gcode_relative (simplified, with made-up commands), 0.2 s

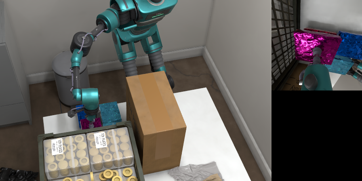R 500 -544 94, 12 -14 -98, -98 -16 -10, 0. Camera 1526 -835 1558, -58 30 -76, 44 90 1

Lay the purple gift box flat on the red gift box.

G91 G1 X-3.7 Y-0.2 Z-8.8 A0.0 B0.0 C-0.2 S0.0
